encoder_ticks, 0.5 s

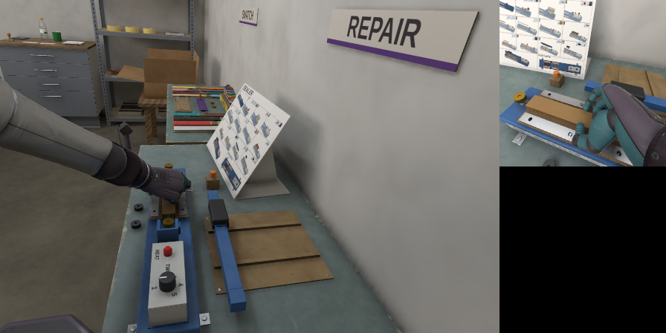R joints 58 90 47 114 -5 -21 -41, 485 74 74, 1 55 -84, 100 1 2, 15, tips 17 25 107, 17 66 109, 7 45 63, -10 43 56, -22 42 51. Torso joints 843. Base. Camera 497 -621 511, 25 86 -45, 97 -24 8
2710,3076,2581,3342,1986,1812,1577,15,17,25,107,17,66,109,7,45,63,-10,43,56,-22,42,51,843,0,0,2048

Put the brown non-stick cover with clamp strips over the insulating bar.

2710,3099,2576,3326,1977,1812,1567,0,17,35,102,19,54,102,7,44,63,-10,43,55,-21,41,51,846,0,0,2048
